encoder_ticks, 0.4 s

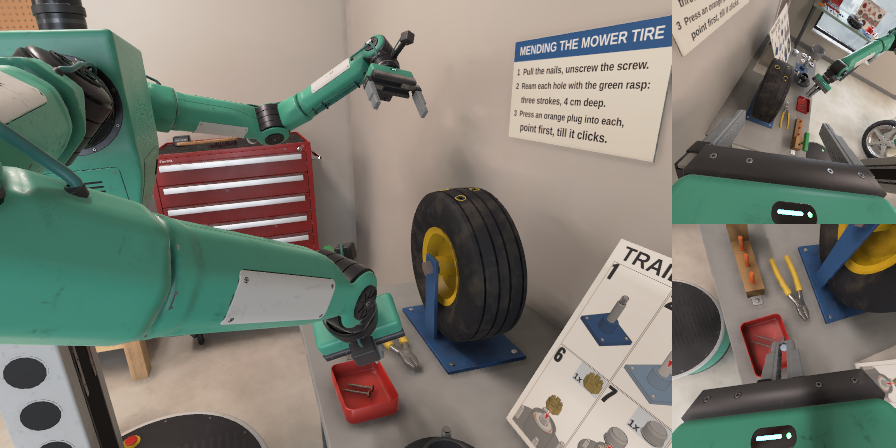R joints 46 87 -81 122 -101 28 -48, 440 -358 97, 36 45 -82, 93 -25 28, 9. L joints 73 23 -48 75 -73 84 -33, 677 27 424, -12 -80 -58, -97 -2 23, 110. Torso joints 635. Base. Camera 254 -846 483, 27 91 -32, 95 -30 -6
2574,3033,1125,3437,903,2368,1506,9,2884,2309,1501,2904,1222,3009,1675,110,635,0,0,2048

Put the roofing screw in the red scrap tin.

2587,2994,1050,3389,867,2315,1509,0,2883,2309,1501,2904,1222,3009,1675,110,636,0,0,2048
